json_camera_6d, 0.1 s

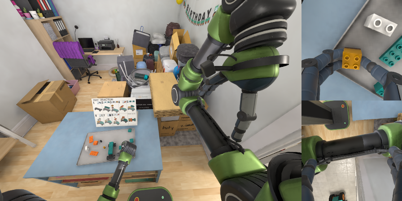R 179 22 267, 0 72 70, -8 -69 72, 126, tips 0 -75 146, 12 74 147, -12 74 147. L -179 435 836, 1 74 68, -63 -52 58, 25, tips 0 21 144, 12 -21 146, -12 -21 146. Base. Camera 1704, 0 -72 -70
{"right": {"position": [0.179, 0.022, 0.267], "rotation": [-0.997, 0.055, -0.056, -0.079, -0.694, 0.716], "gripper": 0.126, "thumb": [0.000, -0.075, 0.146], "index": [0.012, 0.074, 0.147], "middle": [-0.012, 0.074, 0.147]}, "left": {"position": [-0.179, 0.435, 0.836], "rotation": [-0.777, 0.434, -0.455, -0.629, -0.520, 0.578], "gripper": 0.025, "thumb": [0.000, 0.021, 0.144], "index": [0.012, -0.021, 0.146], "middle": [-0.012, -0.021, 0.146]}, "base": [0.000, 0.000, 0.000]}

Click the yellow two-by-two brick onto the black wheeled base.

{"right": {"position": [0.179, 0.021, 0.268], "rotation": [-0.997, 0.055, -0.056, -0.078, -0.693, 0.716], "gripper": 0.126, "thumb": [0.000, -0.075, 0.146], "index": [0.012, 0.074, 0.147], "middle": [-0.012, 0.074, 0.147]}, "left": {"position": [-0.179, 0.435, 0.836], "rotation": [-0.777, 0.432, -0.457, -0.629, -0.517, 0.580], "gripper": 0.011, "thumb": [0.000, 0.001, 0.136], "index": [0.012, -0.004, 0.141], "middle": [-0.012, -0.004, 0.141]}, "base": [0.000, 0.000, 0.000]}
